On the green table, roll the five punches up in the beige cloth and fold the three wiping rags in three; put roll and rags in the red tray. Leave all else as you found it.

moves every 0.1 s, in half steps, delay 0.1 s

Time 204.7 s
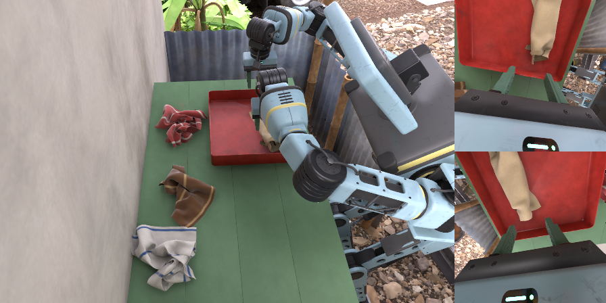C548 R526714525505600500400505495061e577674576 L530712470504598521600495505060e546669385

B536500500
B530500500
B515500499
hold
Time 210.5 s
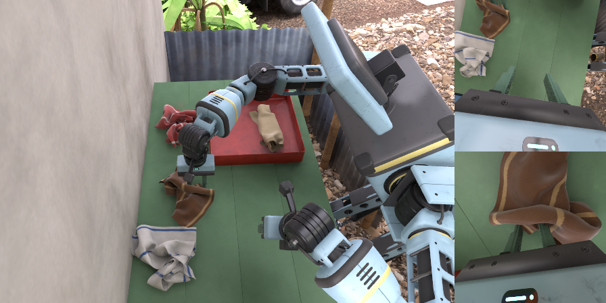C548 R474749437500600496400500494033e525686496 L525703370482585549598517505060e591685299

hold
hold
hold
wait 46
R502504500500500498494
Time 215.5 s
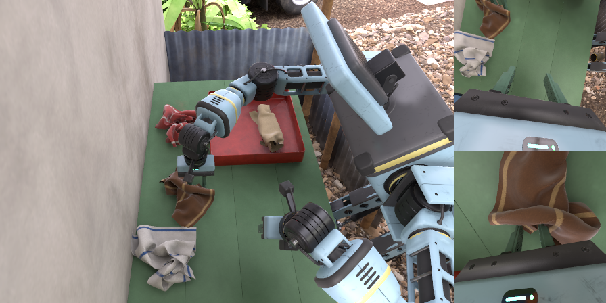C548 R474749437499600497400499494031e525686496 L525703370482585549598517505060e591685299

hold
hold
hold
R502504500500500500495
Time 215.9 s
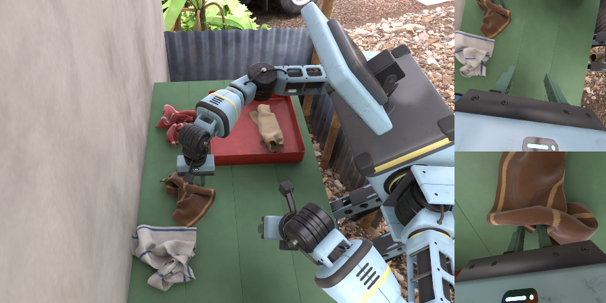C548 R474749437500600497400499495025e525686496 L525703370482585549598517505060e591685299

hold
R500504500500500498500
hold
R502504500500500498495
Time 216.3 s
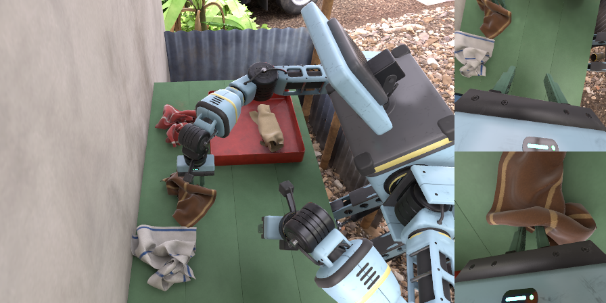C548 R474749437500600496400500495020e525686496 L525703370482585549598517505060e591685299

hold
hold
hold
R502504500500500500495
hold
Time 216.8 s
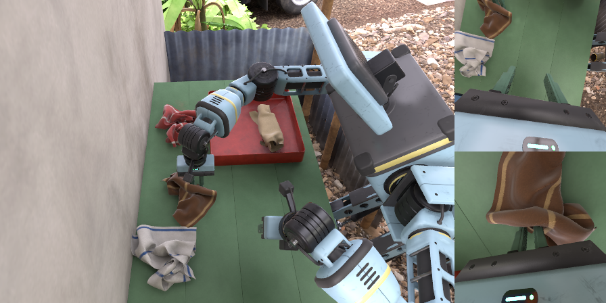C548 R474749437499600496400499495010e525686496 L525703370482585549598517505060e591685299

hold
hold
R500504500500500498497
hold
R500504500500500500503
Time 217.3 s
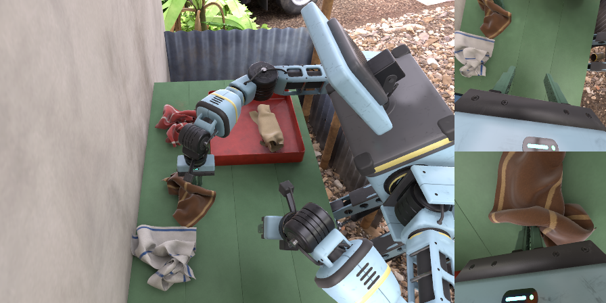C548 R474749437500600496400500495004e525686496 L525703370482585549598517505060e591685299

hold
R500504500500500498495
hold
R500504500500500500500
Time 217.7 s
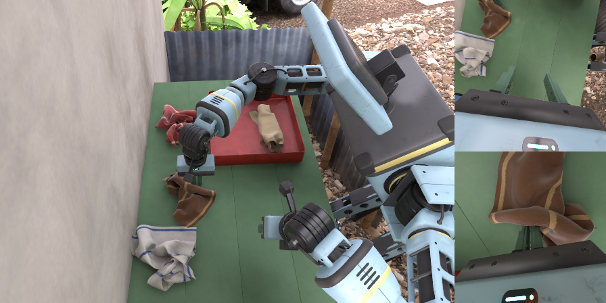C548 R474749437500600496400500495003e525686496 L525703370482585549598517505060e591685299

hold
hold
hold
R504478504498500502500e501478516
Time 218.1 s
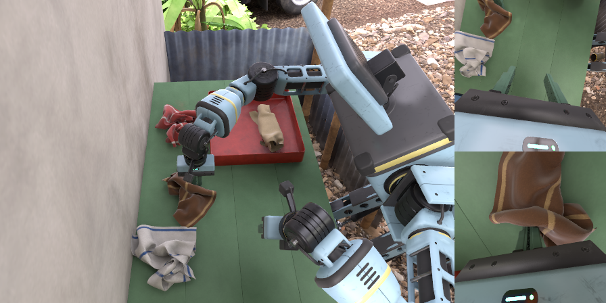C548 R474749437500600496400500495003e525686496 L525703370482585549598517505060e591685299

R508450508494500504500
R511428513492500506500
R515418515490498508500
R514414511490500508500
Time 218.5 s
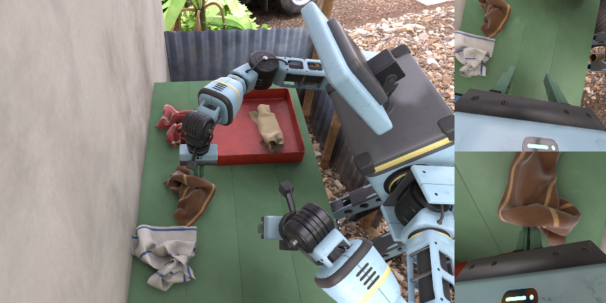C548 R476735439495599490400494494003e526677506 L525703370482585549598517505060e591685299

R514416507490500506500
R516420503490498506500
R516426499488498507500
R516430497488498507500
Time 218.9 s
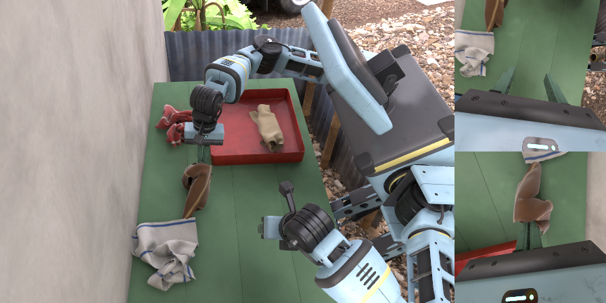C548 R479717440490598482401489495003e528669513 L525703370482585549598517505060e591685299

R516432497488498507500
R518432495488498507500e515468525
R518434495488498507500
R520434495486498505500
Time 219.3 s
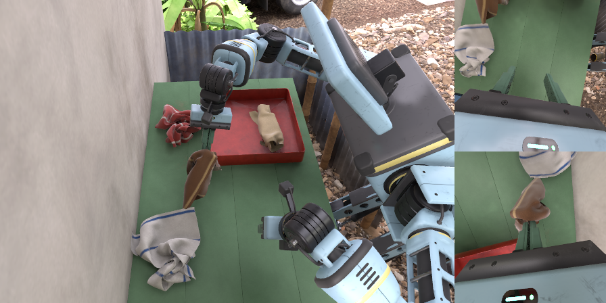C548 R483702439485595473402482495003e531663519 L525703370482585549598517505060e591685299

R518434495486498505500
R518434495486496507500
R520434493486496507500
R520434493488496507500
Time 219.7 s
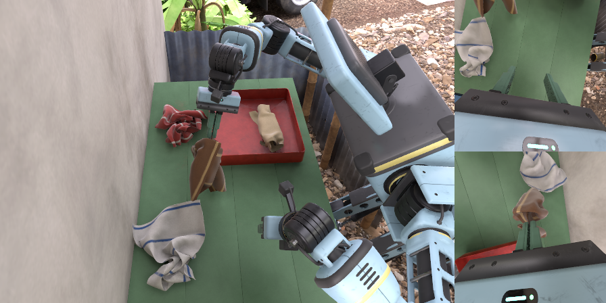C548 R487688438481590462403477495003e533659523 L525703370482585549598517505060e591685299

R518434495488496505500
R518430493486496505500
R520428493486496507500e516474509
R522424491486496507500
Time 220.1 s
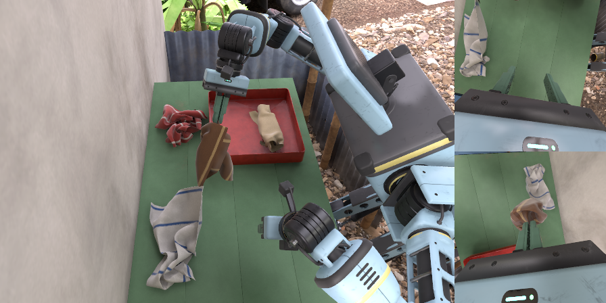C548 R491672436478585452404472495003e536654526 L525703370482585549598517505060e591685299

R523422489484496507500
R521422487484494507500
R523424487484494505500
R523428487486496505500
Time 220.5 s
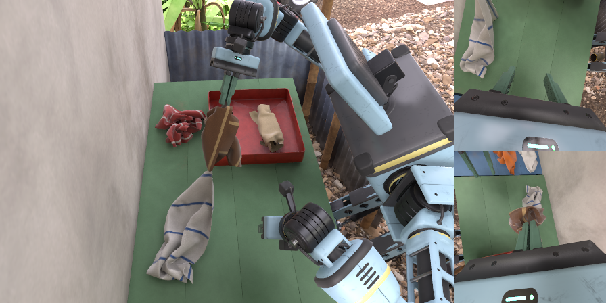C548 R496655434476578442406467495003e539649526 L525703370482585549598517505060e591685299

R519436489488496505500
R517444489490496506500e500496490
R512456491490496506500
R506476496
